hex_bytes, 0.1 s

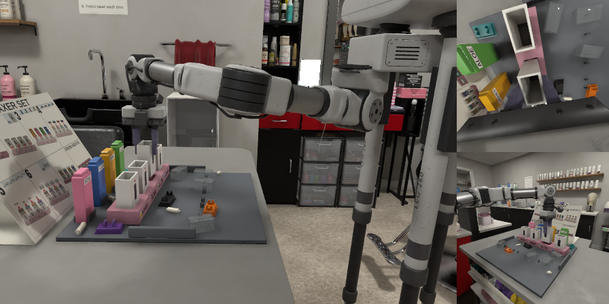R -222 255 938, 0 100 1, 100 0 -2, 36. Base. Camera 379, 1 26 96, 100 -2 0

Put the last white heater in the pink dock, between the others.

800801833800800800C8E800800800
